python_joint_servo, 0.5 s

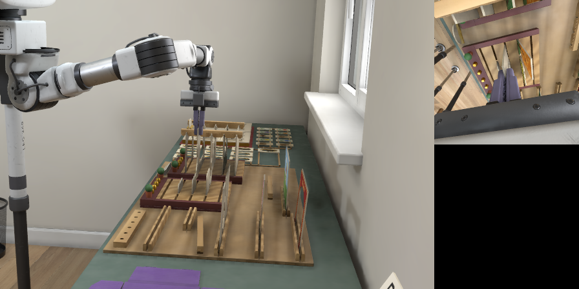R joints 21 107 -90 105 -75 93 -6, 647 239 191, 0 -12 -99, 100 -1 0, 2. Torso joints 606. Base. Camera 817 -1447 526, -6 97 -22, 100 7 3
arm.servo_j([0.358, 1.861, -1.571, 1.837, -1.306, 1.618, -0.097])
arm.gripper.move(0.002)
torso.move(0.606)
base.move(0.000, 0.000, 0.000)

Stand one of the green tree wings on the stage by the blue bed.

arm.servo_j([0.350, 1.849, -1.590, 1.830, -1.316, 1.612, -0.100])
arm.gripper.move(0.000)
